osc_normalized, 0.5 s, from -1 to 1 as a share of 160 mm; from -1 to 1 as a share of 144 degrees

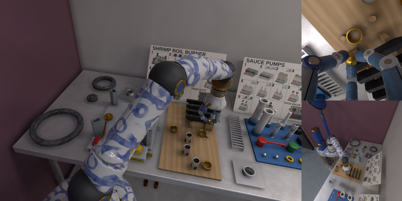R 508 -345 105, 0 -1 -100, 90 44 0, 11, tips 0 -14 146, 12 7 146, -11 7 146. Base. Camera -159 -168 701, 77 11 -62, 18 -98 6

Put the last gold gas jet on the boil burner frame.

[-0.008, 0.815, 0.018, 0.000, 0.001, 0.330, 1.00, 0.000, 0.000, 0.000, 0.000, 0.000, 0.000, 0.000, 0.000, 0.000, 0.000, 0.000, 0.000]
